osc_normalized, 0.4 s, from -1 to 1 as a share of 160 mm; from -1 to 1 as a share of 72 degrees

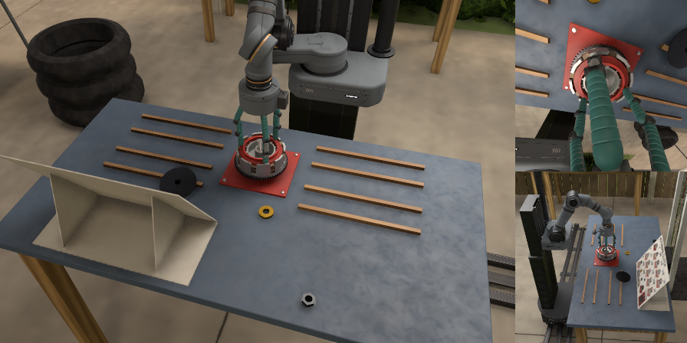R 437 -105 92, 0 1 -100, 85 -52 0, 97. Base. Camera 1309 148 893, -68 -21 -70, -27 96 -2

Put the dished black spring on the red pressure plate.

[-0.002, 0.000, 0.000, -0.003, -0.001, 0.000, -0.76, 0.000, 0.000, 0.000]
